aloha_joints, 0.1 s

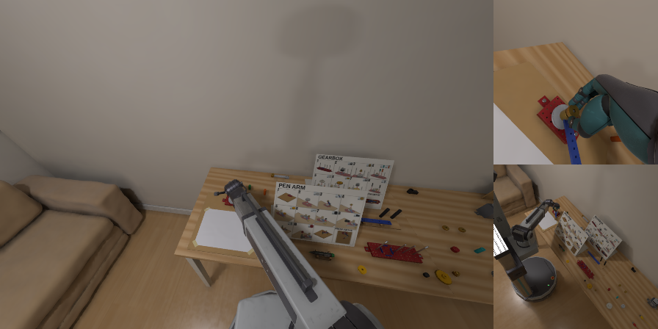R joints -35 78 84 -18 -44 31, 606 362 73, 1 0 -100, 97 24 1, 16, tips 10 31 121, 24 61 122, 6 63 123, -8 29 64, -17 31 57. Torso joints 687. Base. Camera 36 186 872, 72 11 -68, 16 -99 0
[-0.615, 1.367, 0.084, -0.318, -0.774, 0.536, 0.18, 0.010, 0.031, 0.121, 0.024, 0.061, 0.122, 0.006, 0.063, 0.123, -0.008, 0.029, 0.064, -0.017, 0.031, 0.057, 0.687, 0.000, 0.000, 0.000]

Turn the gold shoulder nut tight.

[-0.650, 1.368, 0.090, -0.462, -0.857, 0.807, 0.00, 0.023, 0.061, 0.107, 0.021, 0.047, 0.117, 0.005, 0.044, 0.114, -0.008, 0.028, 0.063, -0.017, 0.031, 0.057, 0.687, 0.000, 0.000, 0.000]
